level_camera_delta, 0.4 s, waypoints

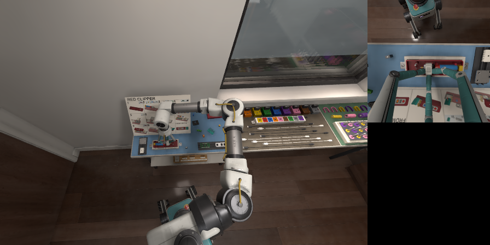R -114 962 401, 1 100 0, -89 1 45, 13, tips 0 -15 199, 13 8 199, -8 5 198. Base. Head -22 60. Camera 1011, 0 87 49, 100 0 0

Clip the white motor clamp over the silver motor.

R500504500501500500487t500504499i496496499m501499500 B500500500
